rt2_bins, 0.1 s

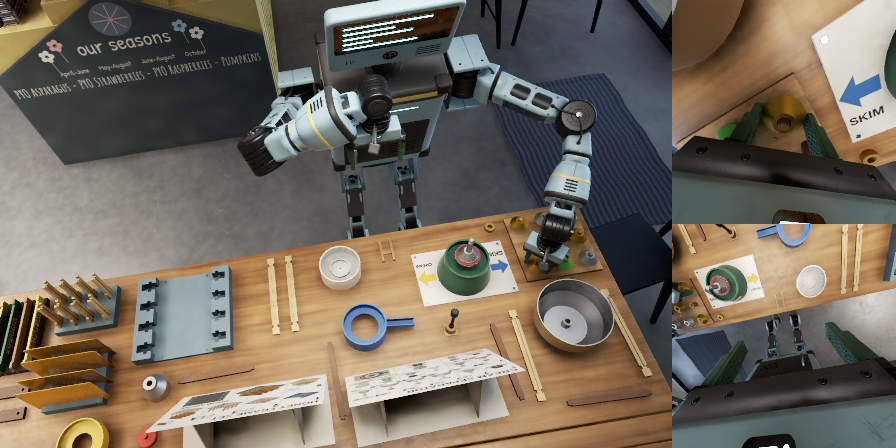R 357 -78 495, 0 0 -100, 0 -100 0, 110. L 491 398 26, 0 0 -100, -70 -72 0, 58. Base. Camera 1189 -226 1469, -56 2 -83, 15 98 -8

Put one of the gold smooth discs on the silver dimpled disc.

0 128 128 128 128 128 128 0 128 128 131 128 128 128 129 128 128 128
